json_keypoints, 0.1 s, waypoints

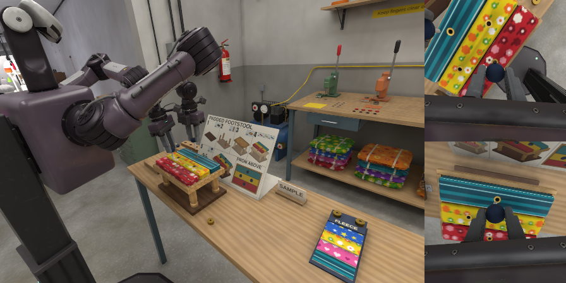R 454 -179 240, 0 0 -100, 1 -100 0, 28. L 336 -154 245, 6 -19 -98, -96 -27 0, 28. Base. Camera -173 -737 589, 74 54 -41, 55 -83 -10
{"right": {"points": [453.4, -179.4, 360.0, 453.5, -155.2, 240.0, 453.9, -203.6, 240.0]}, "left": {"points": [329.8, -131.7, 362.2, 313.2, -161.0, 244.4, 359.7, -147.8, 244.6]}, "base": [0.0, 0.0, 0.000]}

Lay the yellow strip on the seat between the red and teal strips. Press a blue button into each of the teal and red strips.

{"right": {"points": [446.2, -183.4, 354.4, 446.6, -165.6, 234.4, 446.9, -201.2, 234.4]}, "left": {"points": [330.5, -130.9, 354.6, 320.7, -159.7, 237.2, 354.3, -150.0, 237.2]}, "base": [0.1, 0.3, 0.001]}
